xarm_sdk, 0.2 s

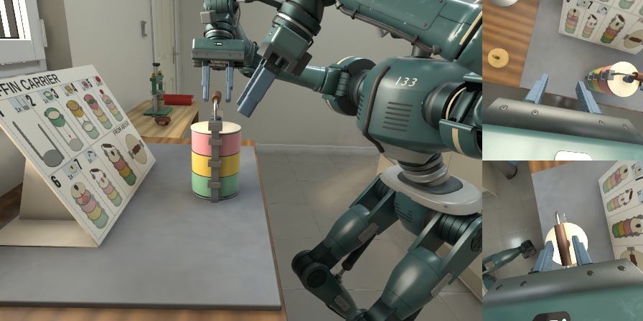R 544 -37 235, 17 45 -88, 94 -33 1, 36. L 558 167 255, 47 -16 -87, -33 -94 0, 55. Base. Camera 754 647 349, -35 -87 -34, -93 36 4
right.set_servo_cartesian([543.7, -37.1, 235.3, 179.7, -28.9, 70.6])
right.set_gripper_position(281)
left.set_servo_cartesian([558.4, 166.8, 255.3, -179.8, -29.7, -19.2])
left.set_gripper_position(421)
base.move(0.0, 0.0, 0.0)

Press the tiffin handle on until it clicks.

right.set_servo_cartesian([541.0, -38.4, 263.3, 179.6, -28.8, 70.6])
right.set_gripper_position(327)
left.set_servo_cartesian([558.3, 166.9, 255.2, -179.8, -29.7, -19.2])
base.move(-0.1, 0.1, 0.0)
